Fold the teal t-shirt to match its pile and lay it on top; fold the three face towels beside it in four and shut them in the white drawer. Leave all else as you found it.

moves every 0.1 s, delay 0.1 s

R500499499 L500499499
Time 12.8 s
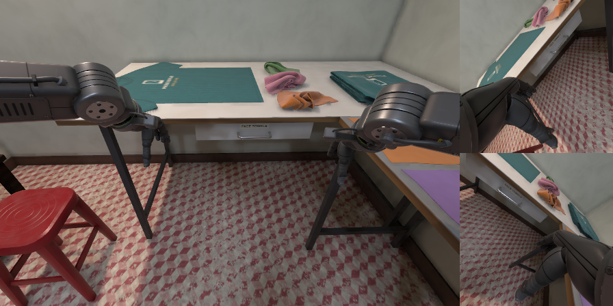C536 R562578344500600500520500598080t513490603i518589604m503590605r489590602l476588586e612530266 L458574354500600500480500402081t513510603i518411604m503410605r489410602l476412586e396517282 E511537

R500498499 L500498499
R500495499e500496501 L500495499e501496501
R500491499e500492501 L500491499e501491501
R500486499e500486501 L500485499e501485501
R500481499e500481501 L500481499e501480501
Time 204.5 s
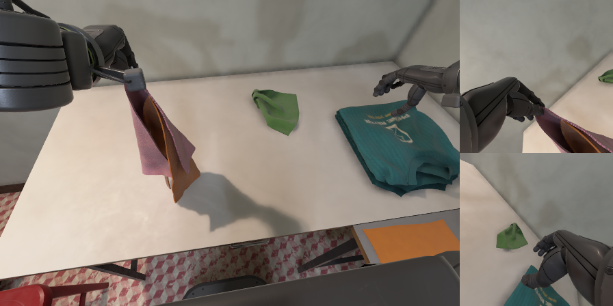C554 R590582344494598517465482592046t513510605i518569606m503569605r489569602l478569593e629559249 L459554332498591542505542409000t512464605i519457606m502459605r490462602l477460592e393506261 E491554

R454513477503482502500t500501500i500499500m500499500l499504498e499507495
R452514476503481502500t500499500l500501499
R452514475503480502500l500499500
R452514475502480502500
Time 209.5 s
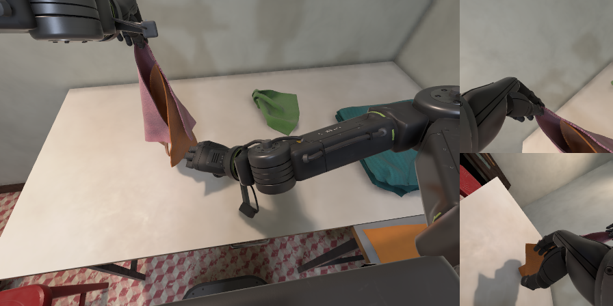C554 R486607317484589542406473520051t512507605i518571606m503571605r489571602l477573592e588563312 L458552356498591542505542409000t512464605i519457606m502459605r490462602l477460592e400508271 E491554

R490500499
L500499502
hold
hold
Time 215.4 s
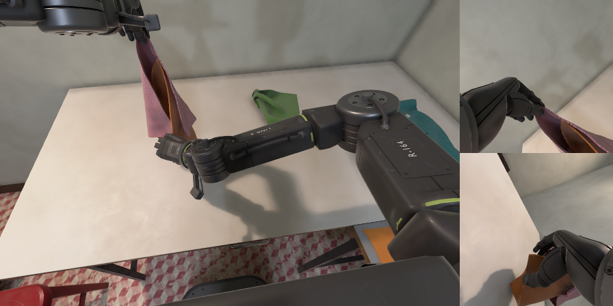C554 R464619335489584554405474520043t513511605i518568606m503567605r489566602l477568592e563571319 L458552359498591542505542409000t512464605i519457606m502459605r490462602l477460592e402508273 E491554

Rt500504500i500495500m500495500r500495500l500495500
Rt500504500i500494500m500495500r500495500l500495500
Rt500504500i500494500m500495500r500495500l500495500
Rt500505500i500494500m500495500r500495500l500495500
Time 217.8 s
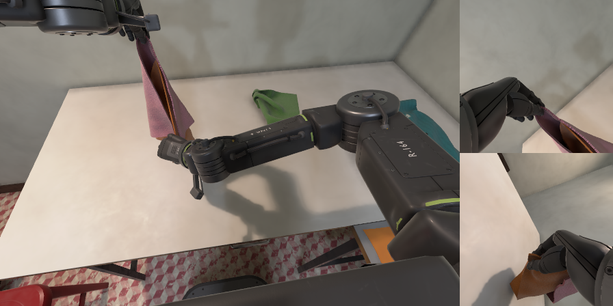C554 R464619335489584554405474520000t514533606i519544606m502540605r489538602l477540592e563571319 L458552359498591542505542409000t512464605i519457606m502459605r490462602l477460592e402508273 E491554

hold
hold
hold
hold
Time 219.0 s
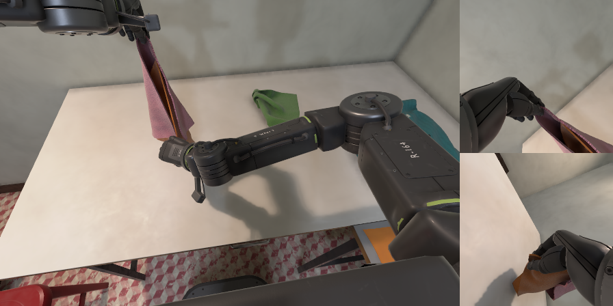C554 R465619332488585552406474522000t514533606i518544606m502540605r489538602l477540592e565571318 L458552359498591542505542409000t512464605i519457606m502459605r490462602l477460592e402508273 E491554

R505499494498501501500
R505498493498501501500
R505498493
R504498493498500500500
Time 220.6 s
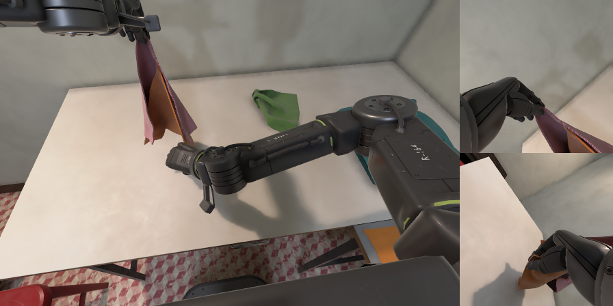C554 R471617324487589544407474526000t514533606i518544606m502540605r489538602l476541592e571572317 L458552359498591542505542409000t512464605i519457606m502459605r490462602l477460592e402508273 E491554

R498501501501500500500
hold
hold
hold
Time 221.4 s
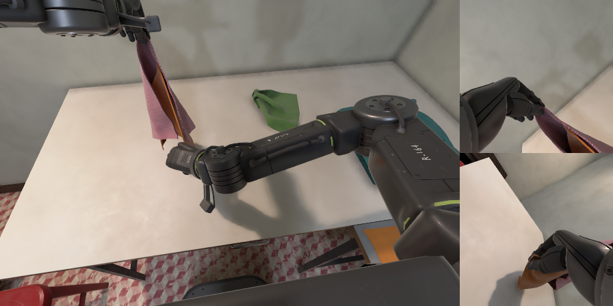C554 R471617325487589544407474526000t514533606i518544606m502540605r489538602l476541592e571572317 L459552359498591542505542409000t512464605i519457606m502459605r490462602l477460592e402508273 E491554

hold
hold
hold
hold
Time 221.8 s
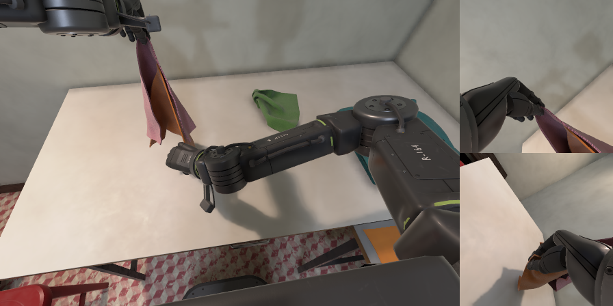C554 R471617324487589544407474526000t514533606i518544606m502540605r489538602l476541592e571572317 L459552359498591542505542409000t512464605i519457606m502459605r490462602l477460592e402508273 E491554

hold
hold
hold
hold
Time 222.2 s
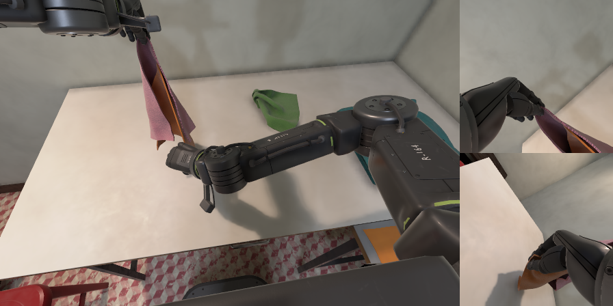C554 R471617324487589544407474526000t513533606i518544606m502540605r489538602l476541592e571572317 L459552359498591542505542409000t512464605i519457606m502459605r490462602l477460592e402508273 E491554

hold
hold
hold
hold
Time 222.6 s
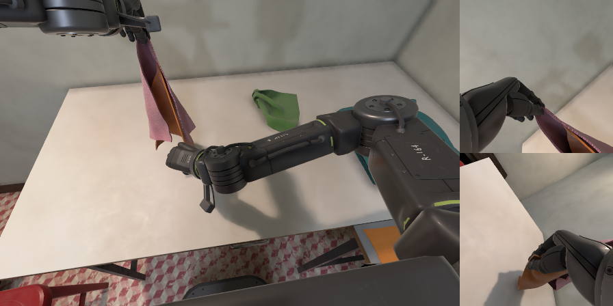C554 R471617324487589544407474526000t513533606i518544606m502540605r489538602l476541592e571572317 L459552359498591542505542409000t512464605i519457606m502459605r490462602l477460592e402508273 E491554

hold
hold
hold
hold
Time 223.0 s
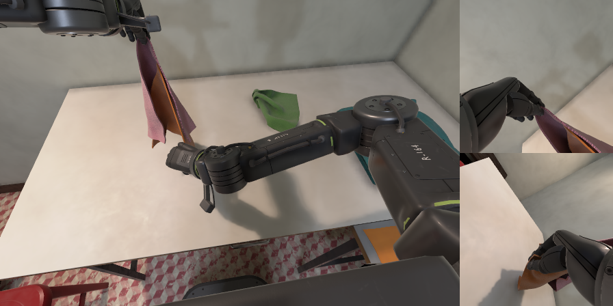C554 R471617324487589544407474526000t513533606i518544606m502540605r489538602l476541592e571572317 L459552359498591542505542409000t512464605i519457606m502459605r490462602l477460592e402508273 E491554

hold
hold
hold
hold
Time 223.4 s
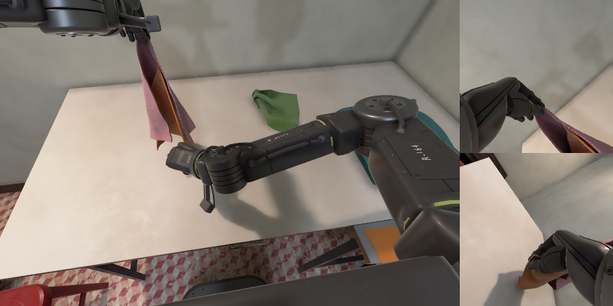C554 R471617324487589544407474526000t513533606i518544606m502540605r489538602l476541592e571572317 L459552359498591542505542409000t512464605i519457606m502459605r490462602l477460592e402508273 E491554

hold
hold
hold
hold
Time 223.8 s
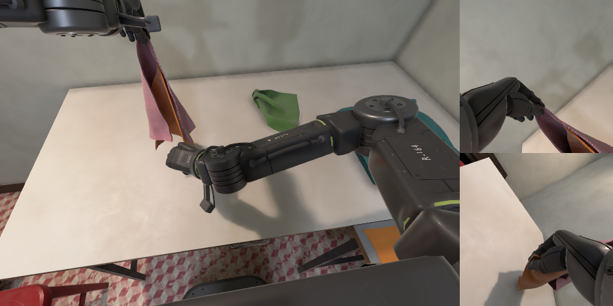C554 R471617324487589544407474526000t513533606i518544606m502540605r489538602l476541592e571572317 L459552359498591542505542409000t512464605i519457606m502459605r490462602l477460592e402508273 E491554

hold
hold
hold
hold
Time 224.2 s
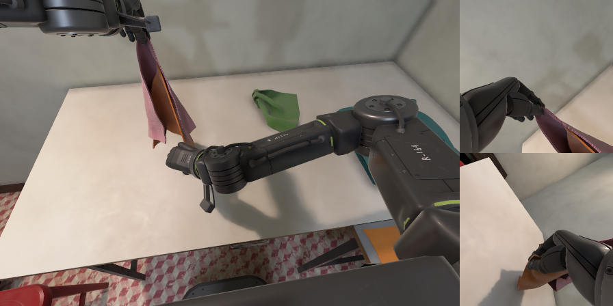C554 R471617324487589544407474526000t514533606i518544606m502540605r489538602l476541592e571572317 L459552359498591542505542409000t512464605i519457606m502459605r490462602l477460592e402508273 E491554

hold
hold
hold
hold
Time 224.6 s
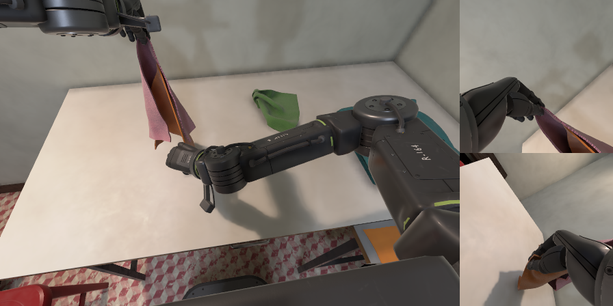C554 R471617324487589544407474526000t513533606i518544606m502540605r489538602l476541592e571572317 L459552359498591542505542409000t512464605i519457606m502459605r490462602l477460592e402508273 E491554

hold
hold
hold
hold
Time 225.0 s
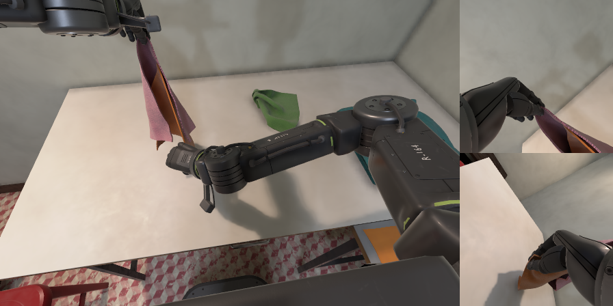C554 R471617324487589544407474526000t513533606i518544606m502540605r489538602l476541592e571572317 L459552359498591542505542409000t512464605i519457606m502459605r490462602l477460592e402508273 E491554

R501501497
R501502494
R501502492
R501502492
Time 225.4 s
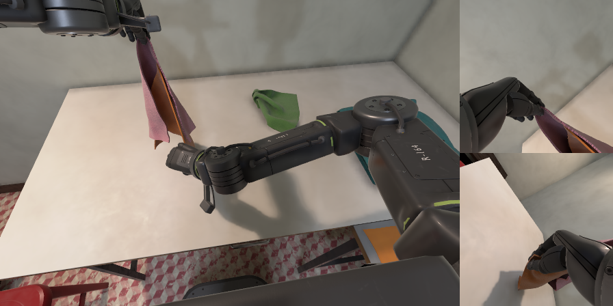C554 R471617324487589544407474526000t513533606i518544606m502540605r489538602l476541592e571572317 L459552359498591542505542409000t512464605i519457606m502459605r490462602l477460592e402508273 E491554

R502502492
R502503492
R502503491
R502503491500501500500l501497499
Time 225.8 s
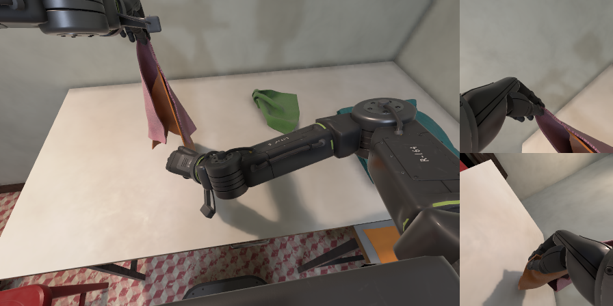C554 R471618322487589544407474526000t513533606i518544606m502540605r489538603l476541592e571573316 L459552359498591542505542409000t512464605i519457606m502460605r490462602l477460592e402508273 E491554

R502504491
R501504491
R501504490 L500497499
R500500500500500500500 L501499499
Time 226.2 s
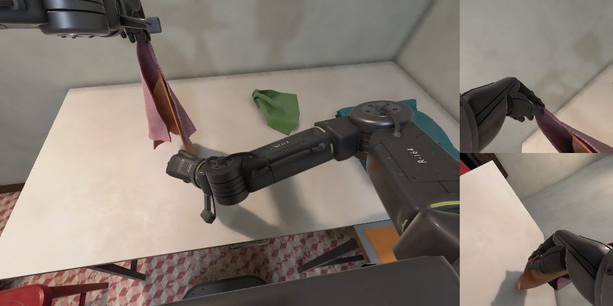C554 R472618320488589545407474526000t513533606i518544606m502540605r489538603l475541592e570575316 L459553359498591542505542409000t512464605i519457606m502460605r490462602l477460592e402508273 E491554

hold
hold
L500497499500500500500
hold
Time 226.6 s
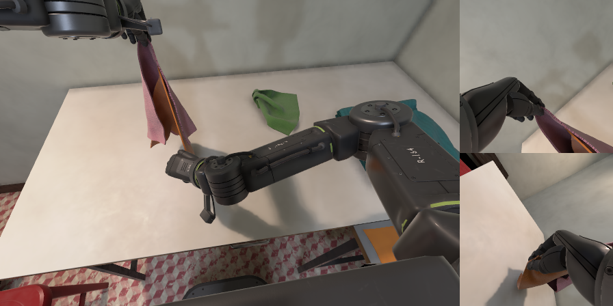C554 R471618320488589545407474526000t513533606i518544606m502540605r489538603l476541592e570574316 L459553359498591542505542409000t512464605i519457606m502460605r490462602l477460592e402508273 E491554

hold
hold
hold
R501502499
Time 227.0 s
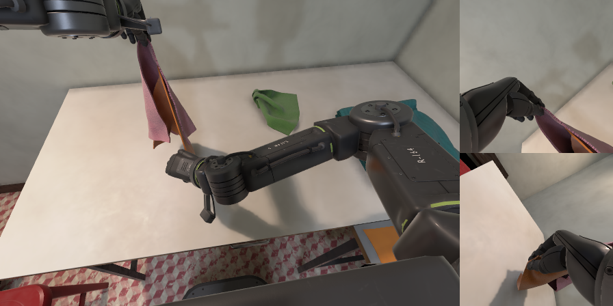C554 R471618320488589545407474526000t513533606i518544606m502540605r489538603l476540592e570574316 L459553359498591541504542409000t512464605i519457606m502460605r490462602l477460592e402508273 E491554

hold
hold
hold
hold
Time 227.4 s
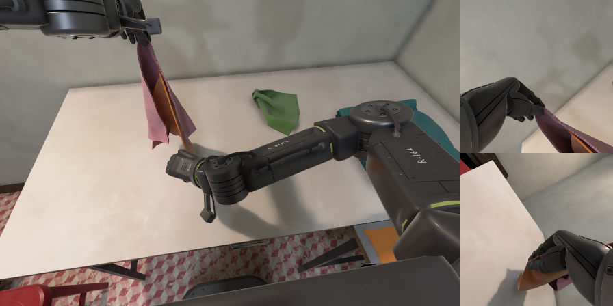C554 R471618320488589545407474526000t513533606i518544606m502540605r489538603l476540592e570574316 L459553359498591541504541409000t512464605i519457606m502460605r490462602l477460592e402508273 E491554

hold
hold
R504518489
R506532480
R506531480
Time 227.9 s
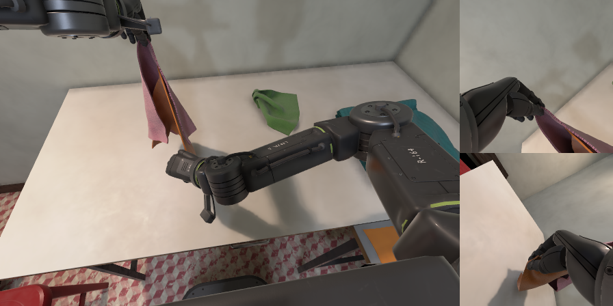C554 R472619320488589545407474526000t513533606i518544606m502540605r489538603l476541592e570575316 L459553359498591541504541409000t512464605i519457606m502460605r490462602l477460592e402508273 E491554

R505521486
hold
R502510494498501501500r501498499l504495498
Rt505533482
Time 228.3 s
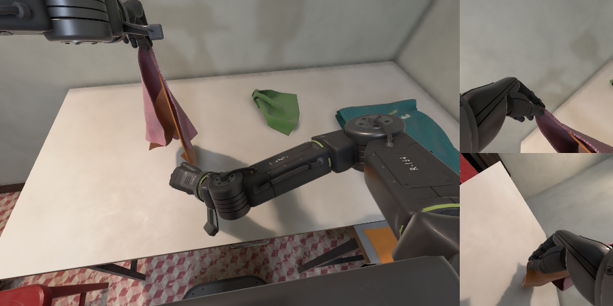C554 R473625316488588546407474525000t512535605i517544606m501542605r488540603l473544593e571580314 L459555358498591540504540409000t512465606i519458606m502460605r490462602l477460592e402508274 E491554

R502508495
hold
hold
hold
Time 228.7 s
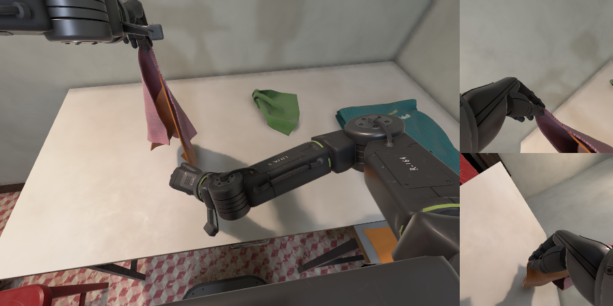C554 R473625316488588545407475525000t511536605i517544606m501543606r489541604l473545593e571580314 L459555358498591540504540409000t512465606i519458606m502460605r490462602l477460592e402508274 E491554

hold
Rr502493497
Rl505494498
hold
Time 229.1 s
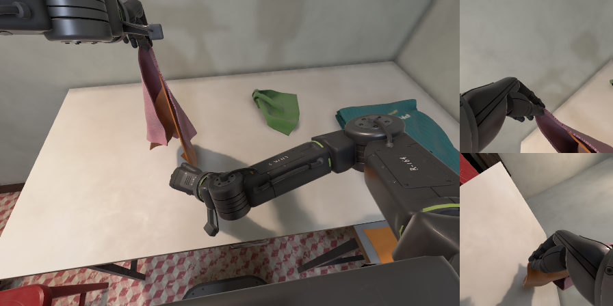C554 R473625316488588545407475525000t510537604i517544606m501544606r489541604l472545593e571580314 L459555358498591540504540409000t512465606i519458606m502460605r490462602l477460592e402508274 E491554

Rt507531483
Rl505495498
hold
hold
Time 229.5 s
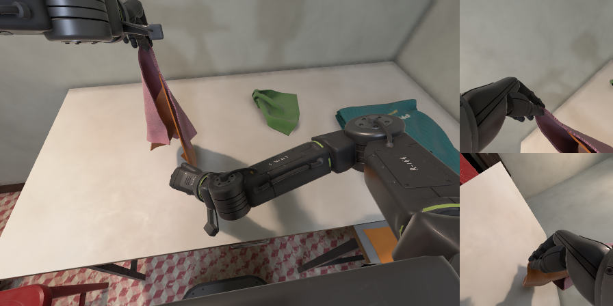C554 R473625316488588545407474525000t510537604i517544606m501544606r489540604l473545593e571580314 L459555358498591540504540409000t512465606i519458606m502460605r490462602l477460592e402508274 E491554

Rl504495498
hold
hold
Rl504495499
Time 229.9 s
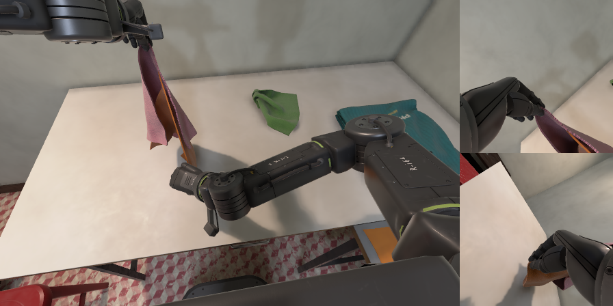C554 R473625316488588545407474525000t510537604i517544606m501544607r489540604l474546593e571580314 L459555358498591540504540409000t512465606i519458606m502460605r490462602l477460592e402508274 E491554

R502506497 L498491501
R503499502497503501500 L496493500
R504490508496505502500e503490503 L494496499501499500500
R504479514495508502500l503494498e504485505 L490501497500499499500
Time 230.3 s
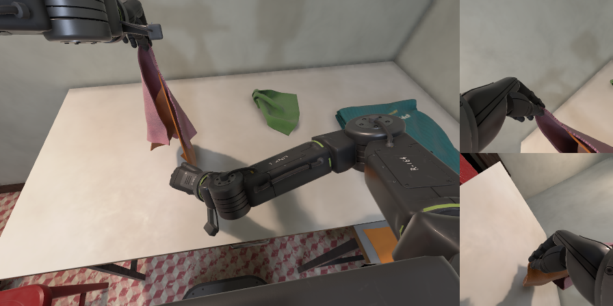C554 R473625316488589545407475526000t509538604i518544606m501544607r489541604l474547593e571580314 L459555358498591541504541409000t512465606i519458606m502460605r490462602l477460592e401509273 E491554

R504473518495509503500e504483505 L487507495499499499500
R502477517495508503500 L484513494498499499500
R501484514495506503500r501496497 L482517495497499500500
R500492511495504502500 L480521496497500500500
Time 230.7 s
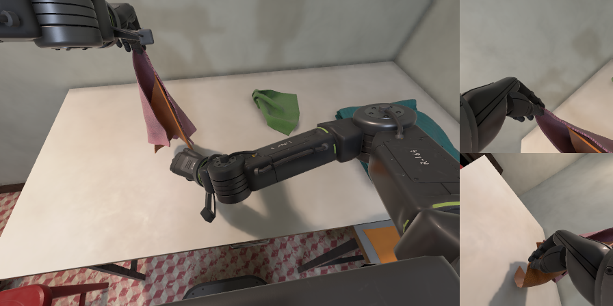C554 R474617321490591540410474535000t509538604i518544606m501544607r490537602l478542591e572575316 L455557357498592540505540408000t512464605i519457606m502460605r490462602l477460592e398510272 E491554

R500496508496503502500 L479524496497500500500
R499498505496503502500 L478527496497500500500
R499499504497502502500 L476529495497500500500e482525495
R499499503497502502500 L475531495497500500500e482527495
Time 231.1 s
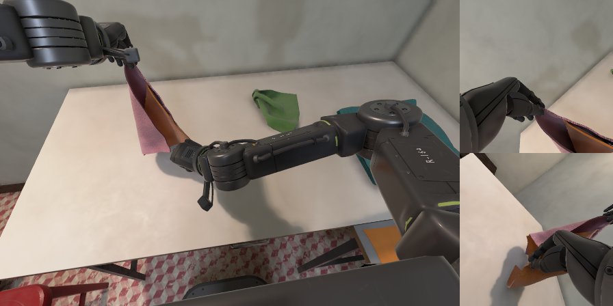C554 R474616324489593536412474540000t510538604i518544606m501544607r490535600l477541591e573573316 L448565356498593537505537407000t512464605i519457606m502459605r490462602l477460592e393515270 E491554

R499499503497502502500 L474532496497500500500e483526494
R498499502497502502500 L474534496497500500500e484526493
R498499502497501502500 L474535495497500500500e483530492
R498499502497501502500 L473535495497500500500
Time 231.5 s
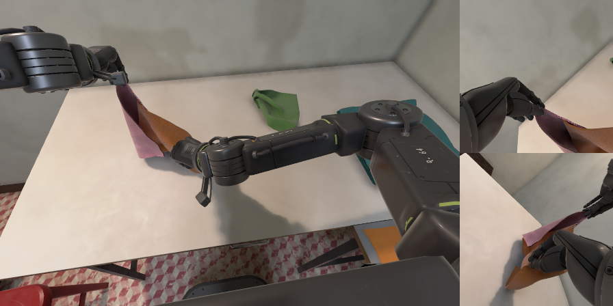C554 R473615326488594533414474543000t510538604i518544606m501544607r490535600l477541591e573574316 L439576355498594533505533406000t512464605i519457606m502459605r490462602l477460592e387524268 E491554

R498499502497500502500 L472535495497499500500
R498499502497500502500 L472535496497500500500
R498499503497500502500 L473535496497500500500e488526489
R497499503497500502500 L474534496
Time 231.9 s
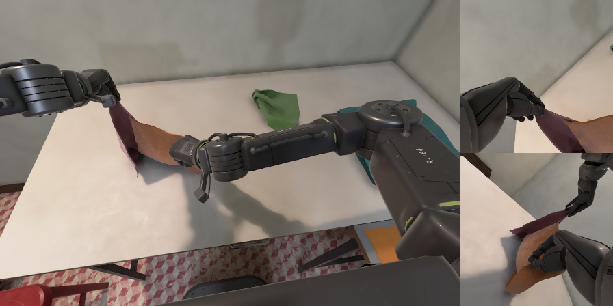C554 R472616327486595529414474545000t510538604i518544606m501544607r490535600l477541591e573574316 L429588354499595530506530405000t512464605i519457606m502459605r490462602l477460592e382533264 E491554

R497499504496499502500 L474533495498500500500
R496500504496499502500 L474531495498499500500
R495501504497499502500 L475531495498500500500
R493501504497499502500 L475530494498500500500
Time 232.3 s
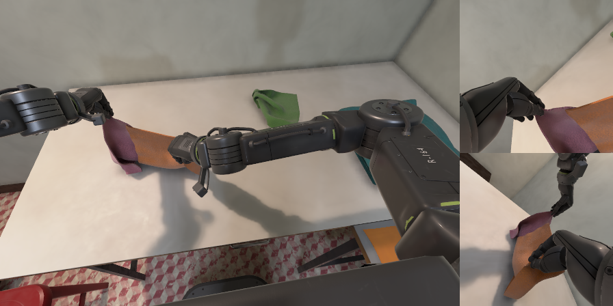C554 R471615328484596525415474545000t510538604i518544606m501544607r490535600l477541591e573573316 L420600353499596527506527404000t512464605i519457606m502459605r490462602l477460592e379541260 E491554

R491502504497499502500 L475531494498500500500e494518490
R489503504497499502500 L475531493498500500500e495517491
R487504505497499502500 L475531493498500500500e497515494
R485505505497499502500 L475531492498500500500
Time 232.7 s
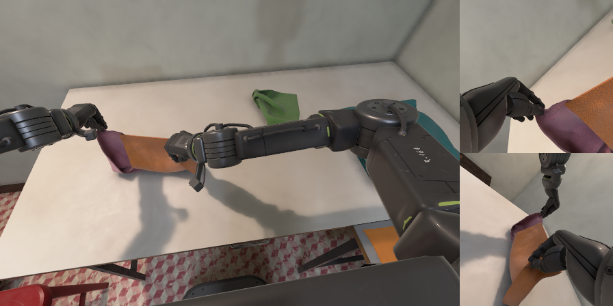C554 R468617330482596521415474545000t510538604i518544606m501544607r490535600l478541591e571574316 L411611351499597525506525403000t512464605i519457606m502459606r490462602l477460592e377547257 E491554

R484505505497500502500 L474531492498499500500
R483505505497500502500 L474531491498499501500
R482506505497500502500 L475530491498500501500
R481506505497499502500 L475530491
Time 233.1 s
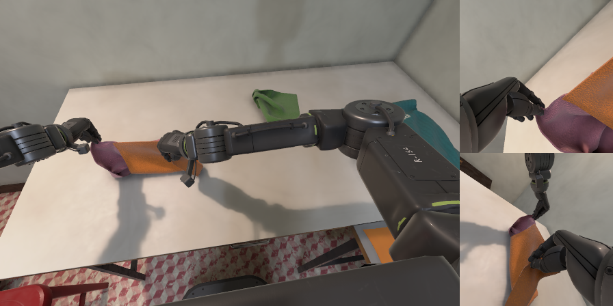C554 R462618331480596517415474545000t509538604i518544606m501544607r490535600l478542592e566575317 L403622349499597522506522403000t512463605i519457606m502459606r490462602l477460592e376551255 E491554

R480506506497499502500e481501502 L475530490498500500500
R479507506497499502500e479501502 L474531490
R480506505497500502500e480501501 L475529490
R483506504498500502500 L479525492499500500500
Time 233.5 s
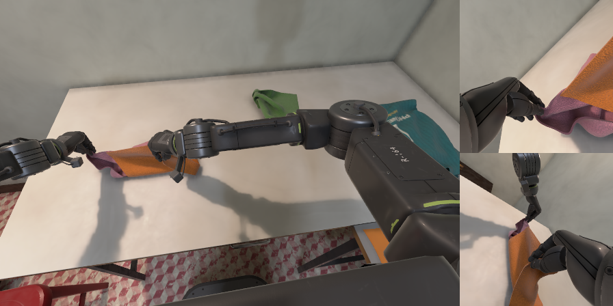C554 R454621333478597513414475545000t509538604i518544606m501544607r490535600l479543592e559575318 L394632346500598520506520402000t512463605i519457606m502459606r490462602l477460592e376554253 E491554

R488503503 L484518494
R494502502499501501500 L491510496499499501500
hold
R501499500500501501500
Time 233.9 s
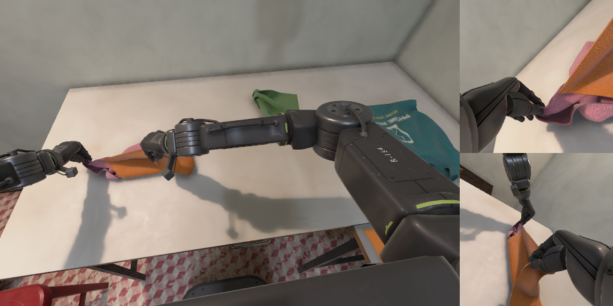C554 R449623335477597510414474545000t509538604i518544606m501544607r490536601l480543592e554576318 L388640344500598519506519402000t512463605i519456606m502459606r490462602l477460592e376557253 E491554

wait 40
L501499499
hold
hold
hold
hold
Lt505472486i497516492m502506496r499496501l498497501
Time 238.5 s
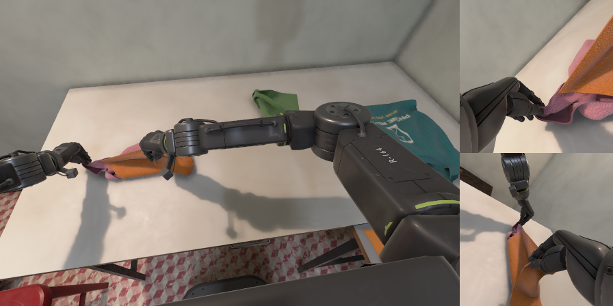C554 R448623335476597510415474545000t509538604i518544606m501544607r490536601l480543592e554576318 L388640343499598519506519402000t512463605i519456606m502459606r490462602l477460592e376558253 E491554

L500499500t502495497i499498499m501491500r498485502l496485502
L500500500500501500500t501521500i500479500m500475501r498474501l498474501
L500501500t501528500i499477500m501475501r499475500l501474499
L501501500499501500500t500530499i498480499m502480499r501485499
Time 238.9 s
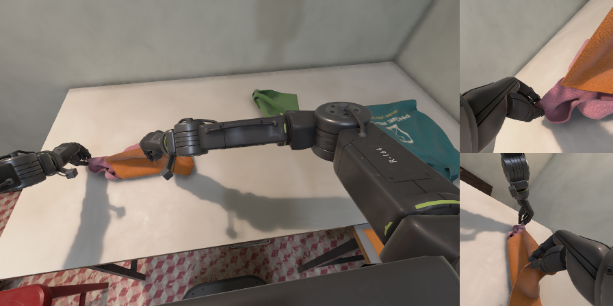C554 R449623335476597510415474545000t509538604i518544606m501544607r490535600l479542592e554576318 L387640343499598519506519402015t513471605i519445606m502443607r488443604l474440594e376558253 E491554

Lt500516499i499488499r502492499l501491498
L502500499t500506499i500495499r501494499l501496499
Li500498500r501496499
Ll501499500
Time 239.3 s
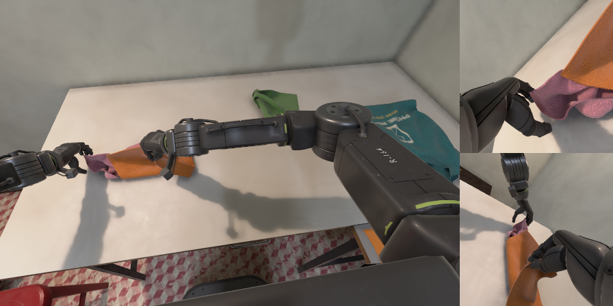C554 R449623335476597510415474545000t509538604i518544606m501544607r490535600l477541591e554576318 L388641343499598518505518402051t513493604i518429605m504429605r489430603l476428592e376557254 E491554

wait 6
L502498500
hold
hold
L501499499
hold
R502498499
R504493499 L499495498
